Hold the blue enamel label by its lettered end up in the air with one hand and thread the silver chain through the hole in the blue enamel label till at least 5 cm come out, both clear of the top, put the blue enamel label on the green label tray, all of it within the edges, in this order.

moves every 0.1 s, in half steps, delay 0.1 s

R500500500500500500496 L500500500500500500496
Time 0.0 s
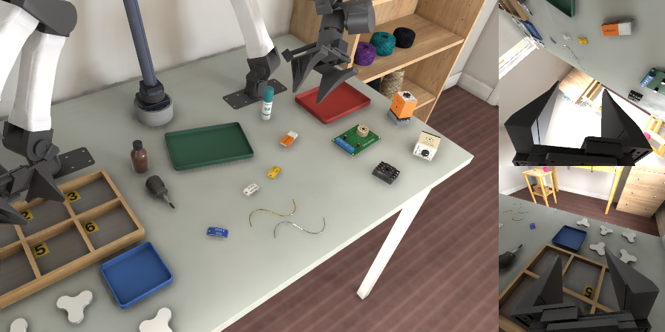C545 R428646362578540451461469413075 L549639454487554417588544515075

R502500498499496504500 L497506493502504498500
R505500497496492511489 L491512484505508497484
R511500494488482522500 L481514460506520491500
R520502492479470537486 L473512429508534481489
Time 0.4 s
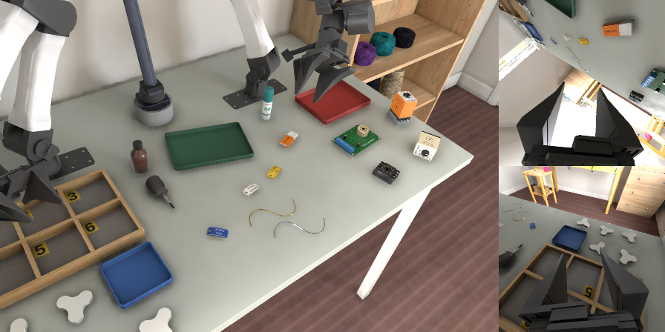C545 R429646362578540452462469413060 L548639453486554417589544513057

R527502487468456551500 L462512401508550469500
R533506486457444565491 L453514377508562459500
R537512487449436573500 L450512360501570451500
R539516487444432579500 L446516351500574449500
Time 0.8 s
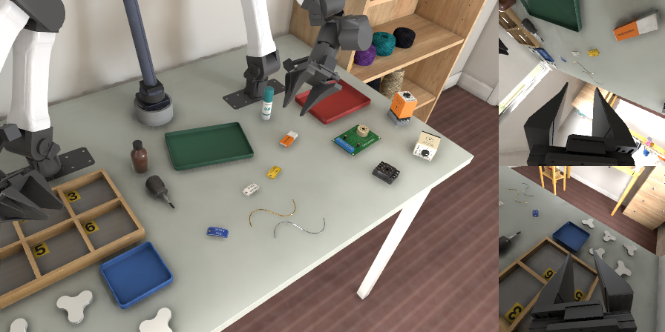C545 R433645361579549462487453413037 L538643441468560427592537489046

R537520489442428578500 L443524356500578449500
R535524487440426578500 L439532366499582451497
R532526484440424578500 L434534369499586451500
R530526483438422575497 L431538372497590453500
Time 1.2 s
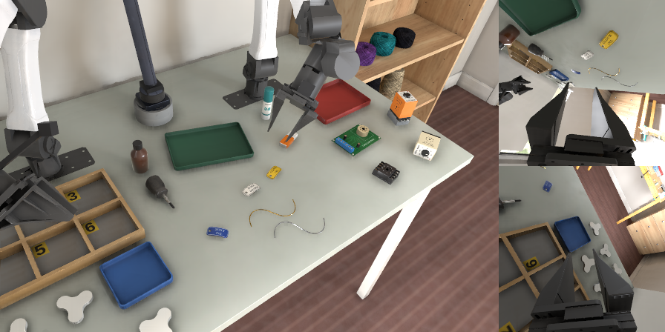C545 R441645359572564472532434432037 L526646421454568443587522455043

R528524483437420573500 L426542377497594455500
R526522483435418571500 L426546381497598455500
R524520482435416571500 L426552388496598456500
R522518482435416569500 L431558395498598459500
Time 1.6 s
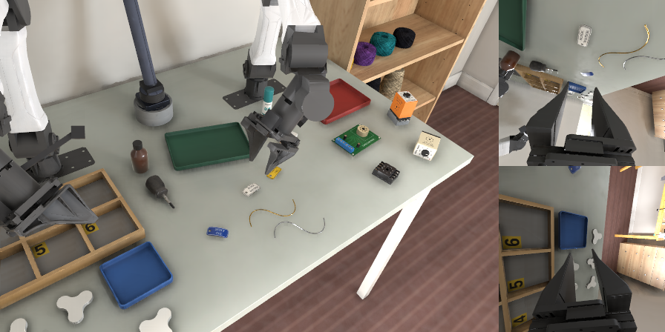C545 R448647358561576477570435471034 L514650400447575461564505423043

R522516482435414569500 L437568408499590463500
R523516478436414567500 L448578422503580466500
R530512471434414564500 L461584441508568471500
R538508461431416560500 L472584456509556475500
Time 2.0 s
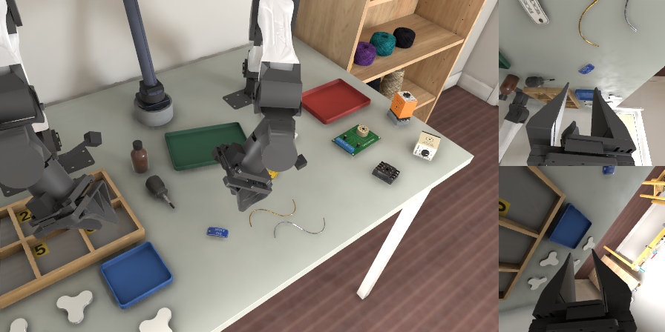C545 R455648357549584476587455519034 L503656381446581476530491405043

R541502457432422554500 L481576472510544482500
R537500458440432547500 L487564491511534484500
R530496459448446537500 L495548507
R524494460460460529500 L498532512
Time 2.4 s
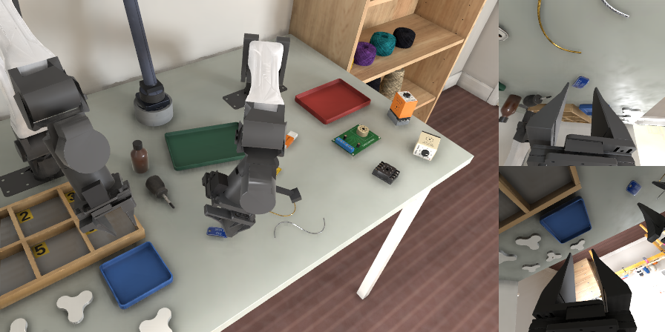C545 R461649355539587470580484558034 L500665374449585486510489401043

R517492465470472519500
hold
R509492475484490507500
hold
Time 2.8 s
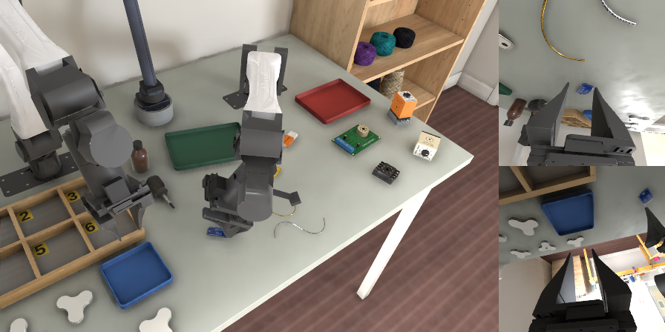C545 R463649352536587465572498569034 L500667374450586489507491401043

hold
L491502502500504500500
L485486495495500505500
L474474487488500508500
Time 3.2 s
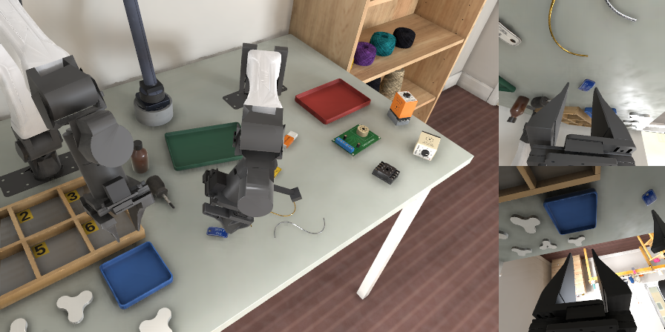C545 R462649352535587464571500570034 L500668375450586491507493400043

L463458472479502512497
L457454469477502514500
L454460475479502514500
L461482480486502511500
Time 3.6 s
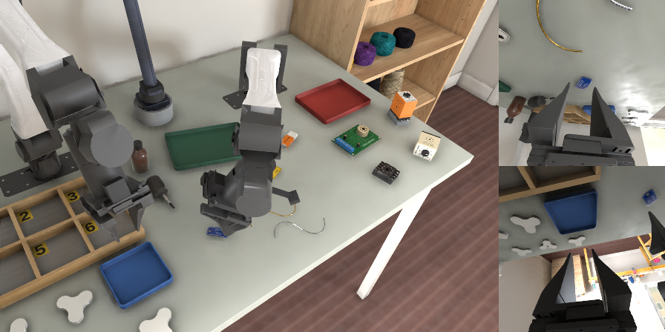C545 R462649352535587464571500570034 L498668374448585489507491401040

L470516488496502509500
L479532494503500507500
L484536497
L490536498
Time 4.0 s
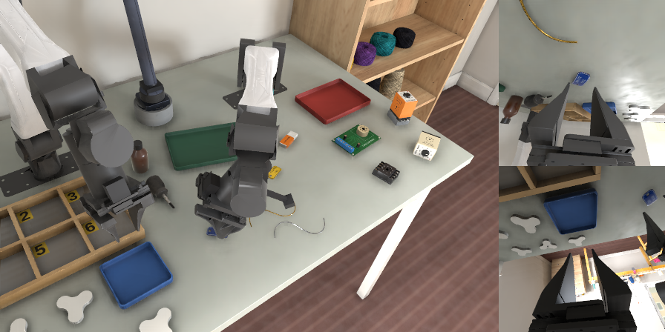C545 R462649352535587464571500570034 L496669373446583487506488401040

L494534499505500503500
L496532501
hold
hold
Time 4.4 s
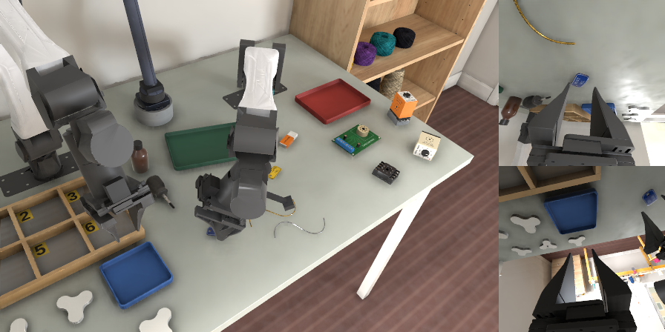C545 R462649352535587464571500570034 L496670372446583487506488401040

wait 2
L494514501
L493520503506500501500
L493526503
L495530505508500502500
L497534505
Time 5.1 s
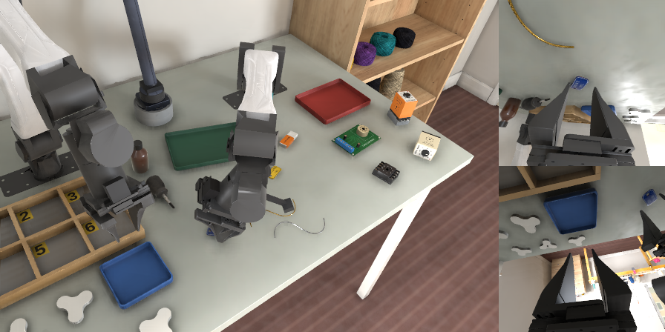C545 R462649352535587464571500570034 L496672372446583487506489401040

hold
L497530505508500502500
hold
hold
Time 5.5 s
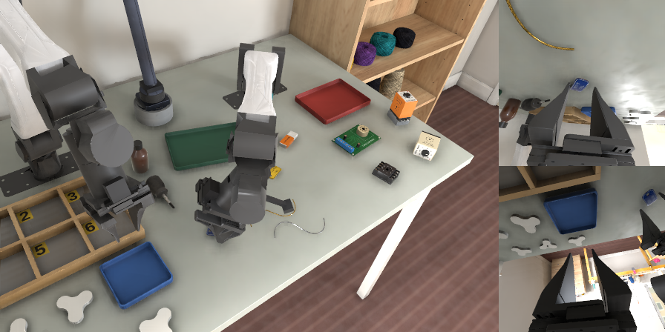C545 R462649352535587464571500570034 L496672372446584488506489401040

hold
L495524505
L495526505
L495528505508500502500
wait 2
L495528505508500502460
hold
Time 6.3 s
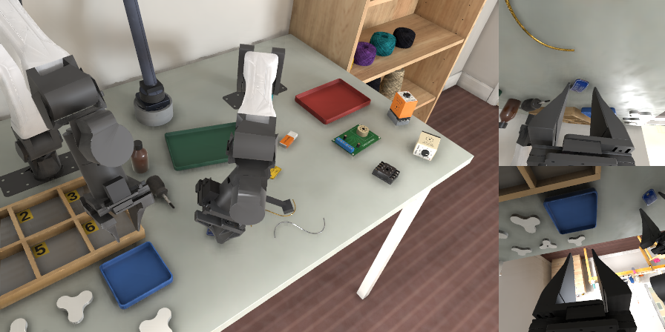C545 R462649352535587464571500570034 L496673372446584488506490401040

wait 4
L499488506502500500500
L501450504494500501500
L504422509
R515492487 L507396516491500502500
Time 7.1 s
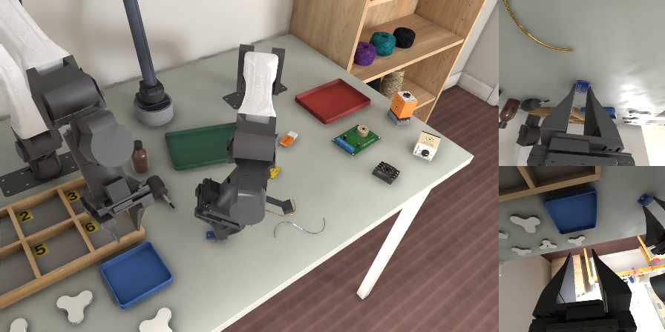C545 R462649352535587464571500570034 L496672372447584488506489401021

R524494491494498499500 L506378532493492507500
R537494497495498497492 L506364540489482512500
R565496511495492497500 L508368555486470518500
R595500525495486495495 L510388563485458524500
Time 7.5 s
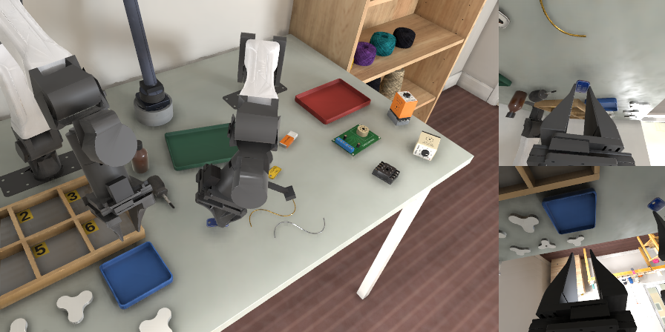C545 R463650352535587464570501571026 L497664377447584488508491401021

R624502541493480493500 L512418555482450529500
R644506553493476493500 L513446545480446531500
R655508561493474493500 L515464536478444530500
R659508562493472493500 L516470532476442528500
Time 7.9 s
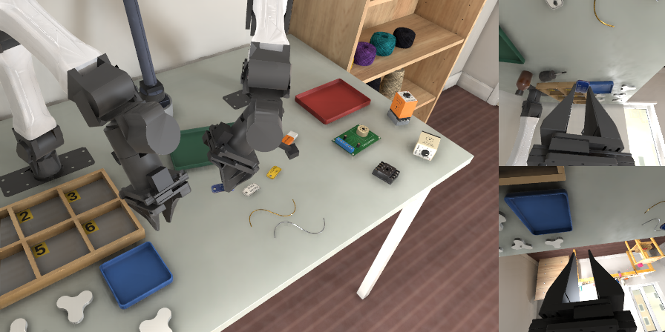C545 R478651360539586469561501579023 L499654390444579476528491405021

R659510564495470493500 L517466528472442527500
R654512565497468495500 L517464526470442527500
R652516569500466498500 L517464526472442529500
R651520573500462498500 L519466528474440529500
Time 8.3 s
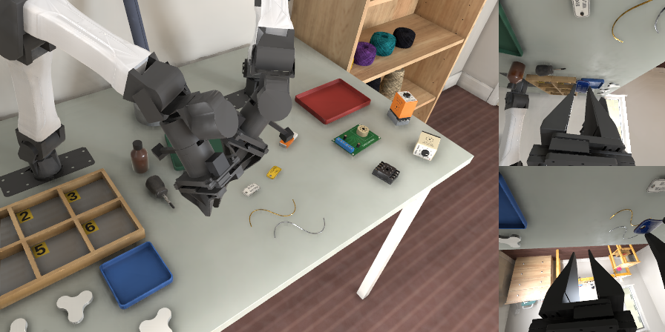C545 R500653371545586475547501589023 L502654400444572458551490415021

R645526573502462498500 L520468531474440529500
R637536572502464500500 L524470535476440528500
R629550560500468498500 L523470537476440528500
R623560547500472498500 L524470535478442526500
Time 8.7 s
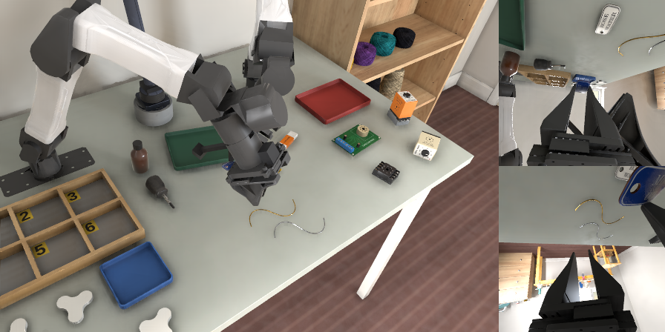C545 R522655380552584483532500595023 L503653408449563441570492429021

R597570537502476502500 L520472531481448525500
R574572529501480504500 L516474523483454523500
R551560522503484507500 L513478515486464520500
R533544519501486504500 L512484511489472514500
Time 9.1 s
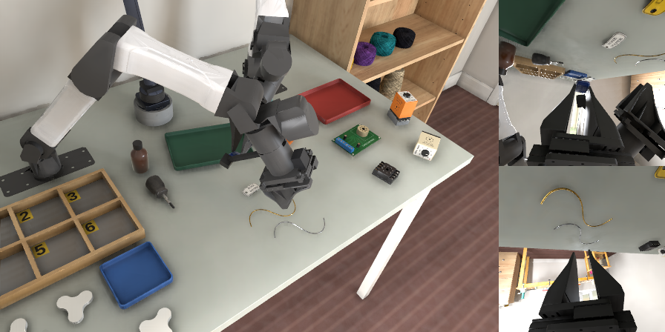C545 R536663384553584488523500597023 L505650415456554428584495445021

R522526514 L509490504492480511500
R512516513
hold
hold
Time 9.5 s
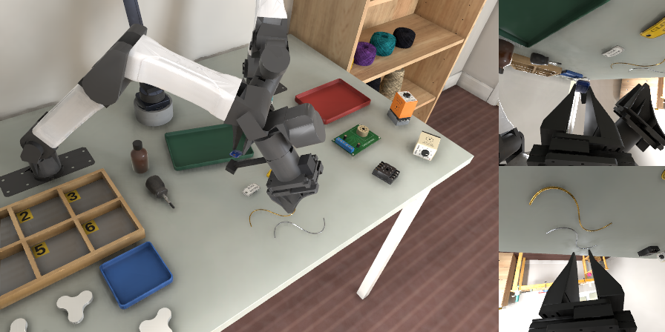C545 R538666385553584489521500598023 L505650416459550424588498452021

R507518504
R509524496500494502497
R512536490500490502500
R513548486497488505500
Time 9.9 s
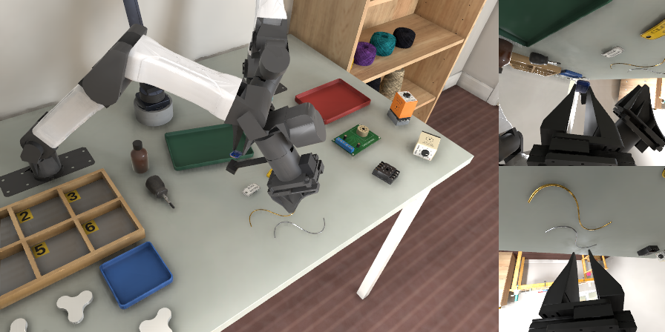C545 R539666385553584489520500598020 L505650416460550423588498453021

R513560488498484508500
R511566488498484510500
R508560489498486510500
R506550489498488508500
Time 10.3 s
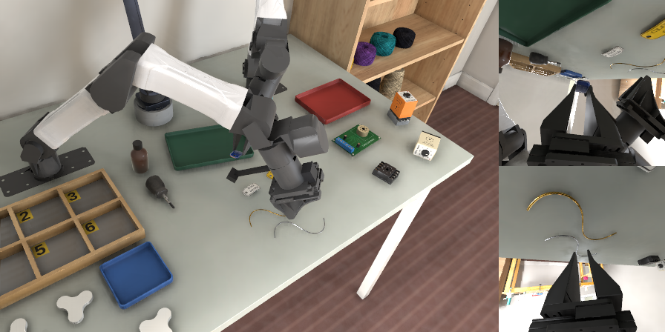C545 R539672384550586491515502599020 L505650416460550423588498453021

R505538493
R502532498501492504500
R500530498501496504500
R499532496501496506500
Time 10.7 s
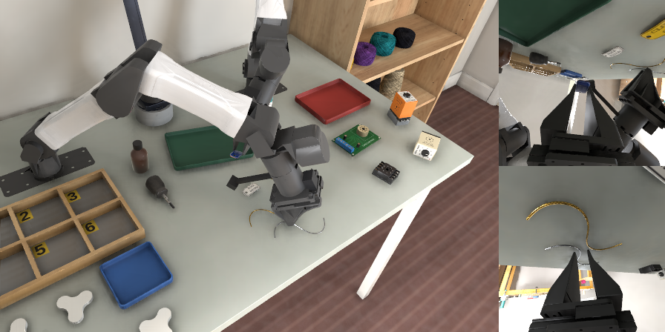C545 R540676384549587491512503599020 L505650416460550423588498453021

R495540495500498508500
R491546496502500509500
R491548496502500511500
R490550498
hold
hold
R490550498502500509486
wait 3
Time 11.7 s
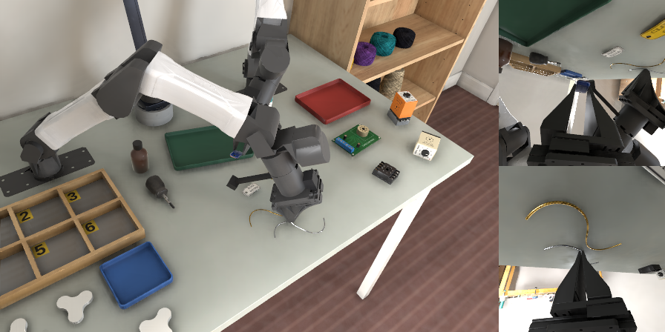C545 R540677384548587491512503599002 L505650416460550423588498453021

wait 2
R497504495500496498500
R503460495498492489500
R505430495497490483500
R505402495496486477500
R505370495496482471500
R508344491495480464500
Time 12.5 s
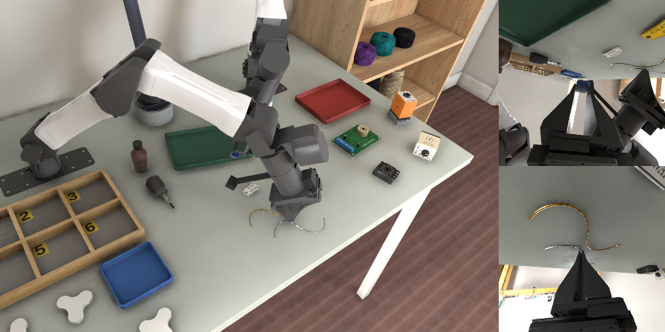C545 R539675384549587493510503599001 L505650416460550423588498453021

R510340490493480462500
R508352491495482464500
R503376495495484473500
R498400498498486481500
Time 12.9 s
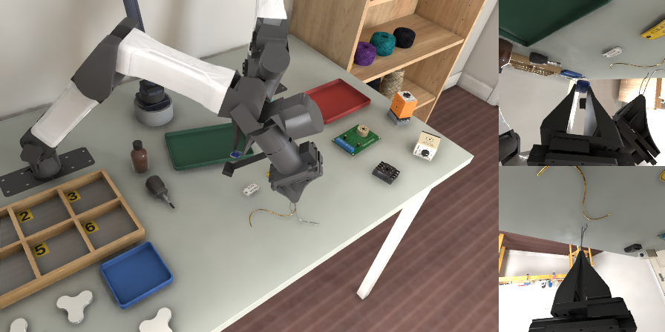C545 R539657383561579494503505600001 L505650416460550423588498453021

R498432500
R498456500
R498474500500494500500
R498486502502494502500
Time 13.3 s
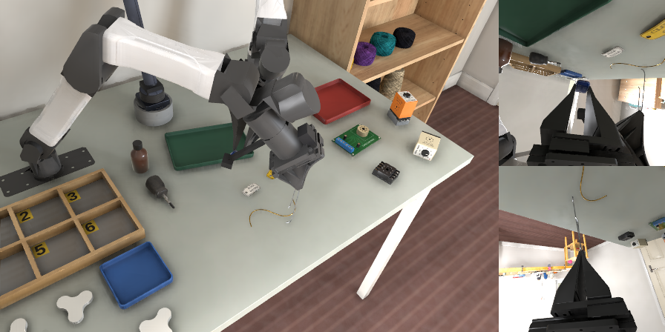C545 R540649383566575496500505600001 L505650416460550423588498453021

R494462511500494500500
R490440520497494495500
R472444529496494501500
R452450535495494507500
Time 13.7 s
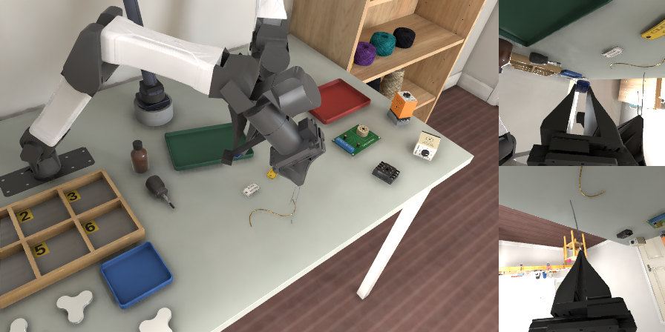C545 R540646384566575497498505600001 L505650416460550423588498453021

R436438546494494509500
R425424559496492509500
R411420568498494512500
R404418575502494513500
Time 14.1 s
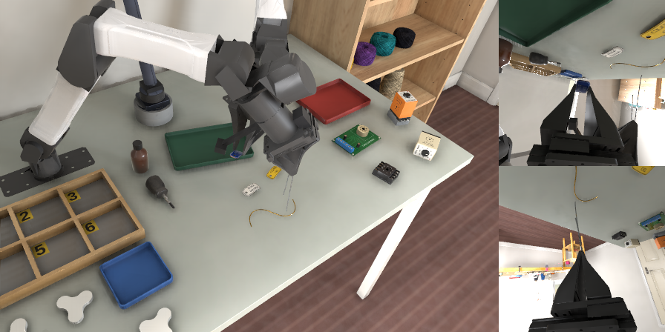C545 R535642388564577498496506600001 L505650416460550423588498453021

R401412578502496513500
R401404578500496510500
R401408576500496510500
R403414568500496512500
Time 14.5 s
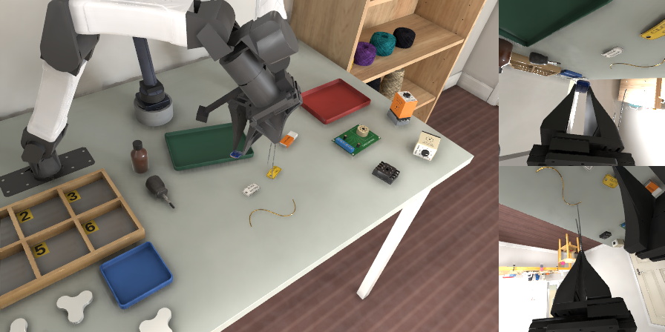C545 R525630399562579501491506599001 L505650416460550423588498453021

R411420560500496510500
R421428548498498508500
R433440538498498508500
R444452528
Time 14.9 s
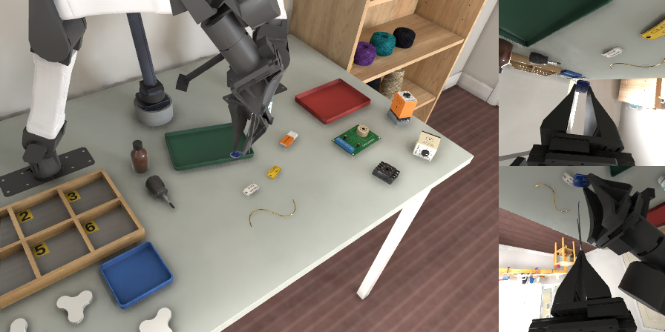C545 R515621408558581504486505599001 L505650416460550423588498453021

R458460518
R467468512
hold
hold
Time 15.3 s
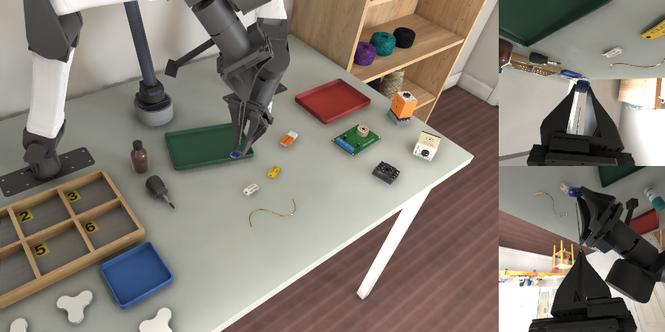C545 R510619412555584505485505599001 L505650416460550423588498453021

hold
hold
R489466502499502494500
hold
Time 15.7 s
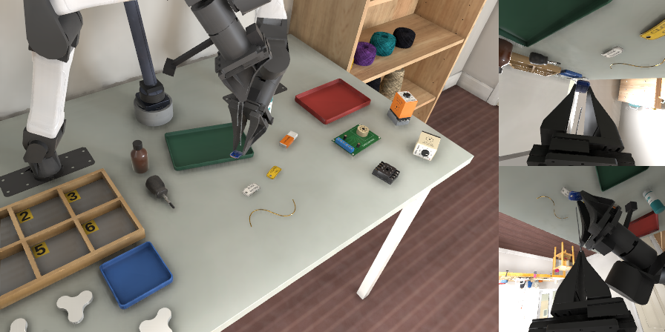C545 R509619412553584504485504599001 L505650416460550423588498453021

hold
R489470502
hold
hold
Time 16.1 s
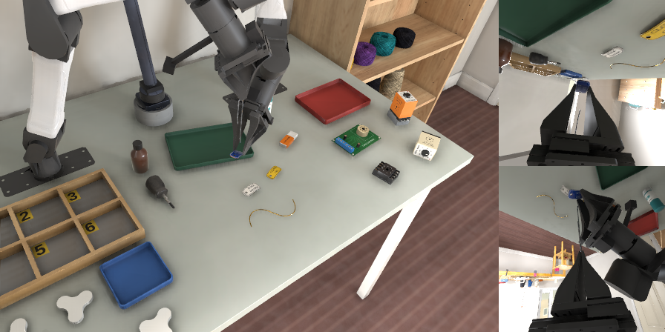C545 R509618412554584504485504599001 L505650416460550423588498453021

hold
hold
hold
hold
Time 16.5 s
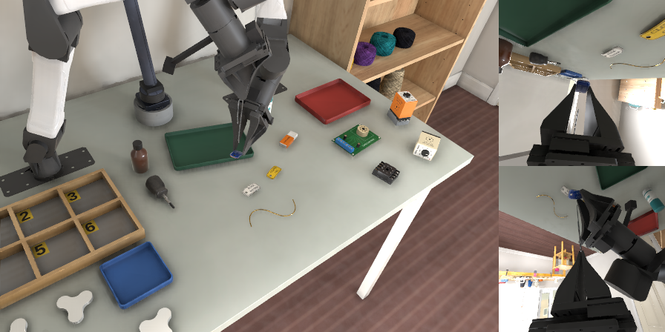C545 R509618412554584504485504599001 L505650416460550423588498453021

hold
hold
hold
hold
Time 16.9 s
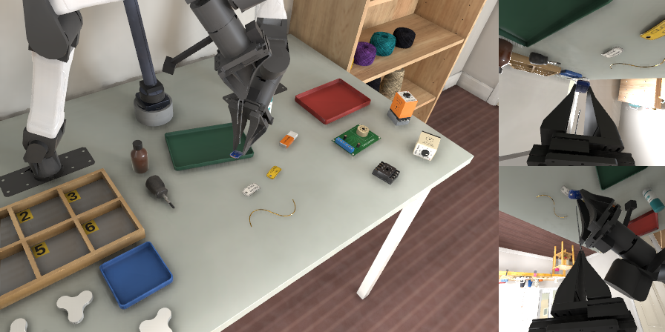C545 R509618412554584504485504599001 L505650416460550423588498453021

hold
hold
hold
hold
